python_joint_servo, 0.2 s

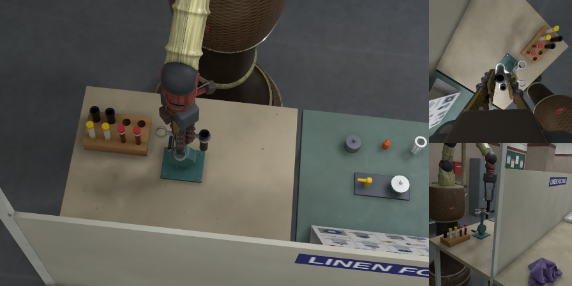R joints -15 20 30 83 0 47 44, 623 160 319, 0 0 -100, -48 -88 0, 26. Torso joints 411. Camera 1308 532 1908, -40 -16 -90, -45 89 4
arm.servo_j([-0.261, 0.343, 0.519, 1.445, 0.001, 0.828, 0.761])
arm.gripper.move(0.026)
torso.move(0.411)

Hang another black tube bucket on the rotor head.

arm.servo_j([-0.255, 0.348, 0.526, 1.446, 0.011, 0.812, 0.748])
arm.gripper.move(0.017)
